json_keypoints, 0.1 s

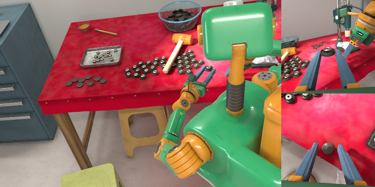R 345 -405 50, 47 -17 -87, -33 -94 0, 46. L 374 -278 127, 25 -97 -1, -97 -25 -1, 33. Camera -294 502 960, 63 -41 -66, -65 -74 -16
{"right": {"points": [289.0, -385.5, 153.7, 356.3, -374.2, 49.6, 334.4, -436.4, 49.6]}, "left": {"points": [343.9, -161.5, 128.8, 348.4, -284.3, 127.2, 399.8, -270.9, 127.6]}}

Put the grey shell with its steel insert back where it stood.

{"right": {"points": [290.0, -381.8, 196.0, 355.9, -364.3, 91.8, 339.8, -428.3, 91.7]}, "left": {"points": [344.1, -161.5, 128.7, 352.5, -283.3, 127.0, 396.3, -271.9, 127.4]}}
